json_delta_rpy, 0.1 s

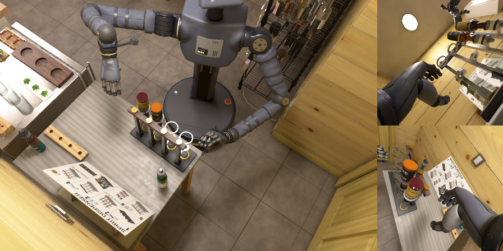R 440 -340 343, 0 0 -100, 97 25 0, 58, tips 15 10 124, 21 83 125, 4 83 125, -12 83 122, -28 86 109. L 558 59 114, 86 -50 5, 23 31 -92, 58, tips 15 -10 125, 21 -83 126, 4 -83 126, -12 -84 122, -28 -86 109. Base. Camera 1079 31 1463, -42 -4 -91, -19 98 4

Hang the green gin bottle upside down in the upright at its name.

{"right": {"grip": 0.60}, "left": {"position": {"x": 13.0, "y": -0.2, "z": -5.3}, "rotation": {"roll": -4.7, "pitch": 4.4, "yaw": -2.6}}}
